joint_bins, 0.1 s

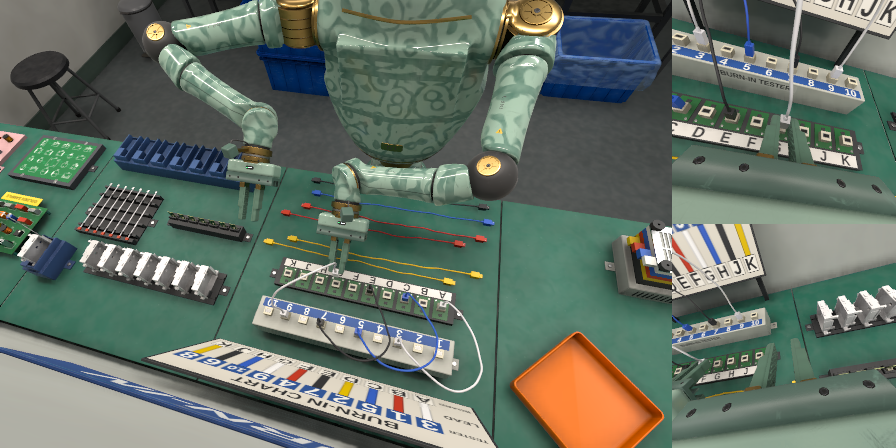R joints 103 70 -122 140 32 -76 117, 471 -274 167, 82 2 -57, 2 -100 -1, 20. L joints 80 0 -108 93 52 -106 142, 515 -60 76, 81 1 -58, 1 -100 0, 13. Torso joints 343. Base. Camera 812 87 818, -47 -21 -86, -26 96 -9

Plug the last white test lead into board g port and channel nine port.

125 129 130 128 128 128 127 48 127 128 127 125 126 132 127 0 129 128 128 128
